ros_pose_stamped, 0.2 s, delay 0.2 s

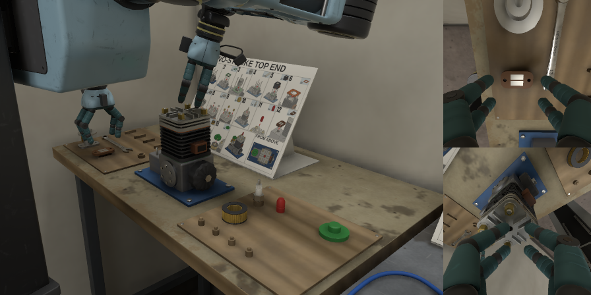R 367 23 215, -19 24 -95, -77 -64 0, 19, tips 19 -18 131, 19 18 131, -19 18 131, -19 -18 131. L 359 360 62, 0 0 -100, 98 -21 0, 64, tips 18 40 131, 19 -40 131, -19 -40 131, -19 40 131. Base. Camera -278 -561 412, 74 57 -34, 61 -79 0
right_pose: {position: {x: 0.3668, y: 0.0234, z: 0.2151}, orientation: {x: -0.894, y: 0.419, z: 0.141, w: 0.068}}
right_gripper: {position: 0.0192}
right_thumb: {thumb_x: 0.0190, thumb_y: -0.0175, thumb_z: 0.1309}
right_index: {index_x: 0.0186, index_y: 0.0179, index_z: 0.1308}
right_middle: {middle_x: -0.0186, middle_y: 0.0176, middle_z: 0.1306}
right_ring: {ring_x: -0.0186, ring_y: -0.0178, ring_z: 0.1306}
left_pose: {position: {x: 0.3594, y: 0.3600, z: 0.0625}, orientation: {x: 0.777, y: 0.630, z: 0.000, w: 0.001}}
left_gripper: {position: 0.0639}
left_thumb: {thumb_x: 0.0183, thumb_y: 0.0401, thumb_z: 0.1313}
left_index: {index_x: 0.0186, index_y: -0.0399, index_z: 0.1313}
left_middle: {middle_x: -0.0186, middle_y: -0.0399, middle_z: 0.1308}
left_ring: {ring_x: -0.0186, ring_y: 0.0398, ring_z: 0.1309}
base: {forward: 0.0000, left: 0.0000, turn_left: 0.000}

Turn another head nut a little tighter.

right_pose: {position: {x: 0.3836, y: 0.0201, z: 0.2141}, orientation: {x: -0.900, y: 0.408, z: 0.138, w: 0.067}}
right_gripper: {position: 0.0195}
right_index: {index_x: 0.0186, index_y: 0.0181, index_z: 0.1309}
right_middle: {middle_x: -0.0186, middle_y: 0.0175, middle_z: 0.1306}
right_ring: {ring_x: -0.0186, ring_y: -0.0185, ring_z: 0.1307}
left_pose: {position: {x: 0.3592, y: 0.3600, z: 0.0625}, orientation: {x: 0.777, y: 0.630, z: -0.001, w: 0.001}}
left_gripper: {position: 0.0641}
left_thumb: {thumb_x: 0.0184, thumb_y: 0.0397, thumb_z: 0.1311}
left_index: {index_x: 0.0186, index_y: -0.0397, index_z: 0.1313}
left_middle: {middle_x: -0.0186, middle_y: -0.0404, middle_z: 0.1307}
left_ring: {ring_x: -0.0186, ring_y: 0.0402, ring_z: 0.1309}
base: {forward: 0.0000, left: -0.0001, turn_left: 0.000}
